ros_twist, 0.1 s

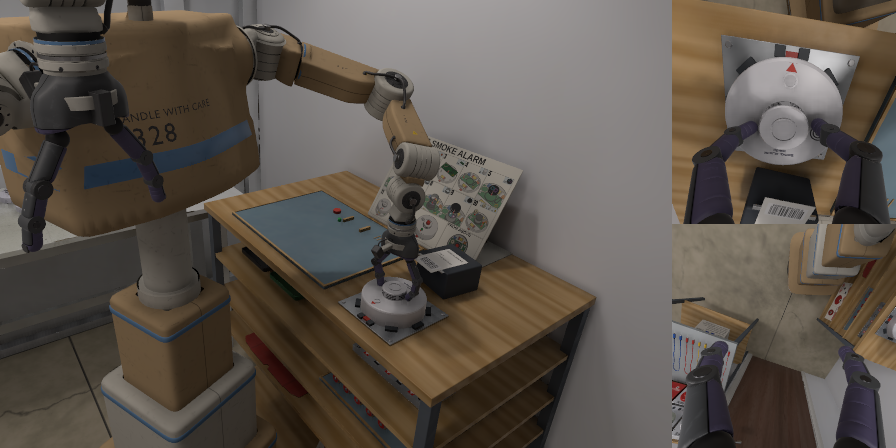R 291 -289 464, 0 0 -100, 0 100 0, 126, tips 0 -74 146, 0 74 147. L 369 331 63, 0 0 -100, -99 17 0, 63, tips 0 40 146, 0 -39 146. Base. Camera 761 -565 707, -47 76 -45, 83 55 5

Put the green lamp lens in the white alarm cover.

right_twist: {linear: {x: 0.000, y: 0.000, z: 0.000}, angular: {x: 0.00, y: 0.00, z: 0.00}}
right_gripper: {position: 0.126}
right_thumb: {thumb_x: 0.000, thumb_y: 0.000, thumb_z: 0.000}
right_index: {index_x: 0.000, index_y: 0.000, index_z: 0.000}
left_twist: {linear: {x: -0.001, y: 0.000, z: 0.072}, angular: {x: 0.00, y: 0.00, z: 0.00}}
left_gripper: {position: 0.063}
left_thumb: {thumb_x: 0.000, thumb_y: 0.000, thumb_z: 0.000}
left_index: {index_x: 0.000, index_y: 0.000, index_z: 0.000}
cmd_vel: {linear: {x: 0.000, y: 0.000}, angular: {z: 0.00}}
